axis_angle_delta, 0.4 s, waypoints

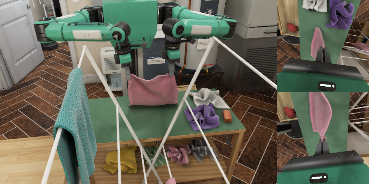R 595 -54 1060, -2 10 -100, 100 5 -2, 3. L 599 145 1063, -2 0 -100, 100 -2 -2, 4. Base. Camera 1498 -81 1531, -85 7 -53, 10 99 -4

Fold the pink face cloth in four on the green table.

right position: 1.6 -2.9 3.4; rotation: -0.83 -0.20 -0.52 3.6; gripper: 0.0
left position: 1.7 -2.4 3.3; rotation: -0.69 -0.72 -0.02 0.7; gripper: 0.0
base: 0.0 0.0 0.0
